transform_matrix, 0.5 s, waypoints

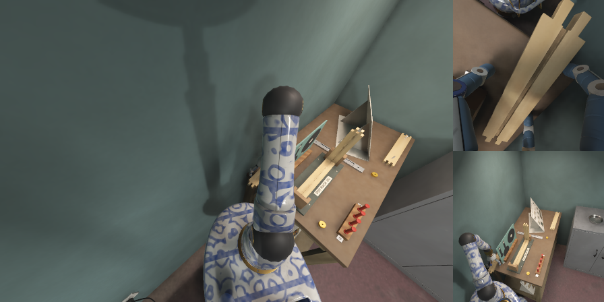R 407 -166 16, 0 0 -100, 87 50 0, 111, tips 0 -63 146, 55 32 147, -56 32 147. Base. Camera 14 134 778, 61 -14 -78, -22 -97 0
matrix: -0.496 0.868 0.003 0.407 0.868 0.496 -0.001 -0.166 -0.002 0.002 -1.000 0.016; gripper: 0.111; thumb: 0.000 -0.063 0.146; index: 0.055 0.032 0.147; middle: -0.056 0.032 0.147
base: 0.000 0.000 0.000

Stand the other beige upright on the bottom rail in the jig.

matrix: -0.488 0.873 0.003 0.417 0.873 0.488 -0.001 -0.170 -0.002 0.002 -1.000 0.016; gripper: 0.095; thumb: 0.000 -0.057 0.146; index: 0.047 0.027 0.146; middle: -0.047 0.027 0.147
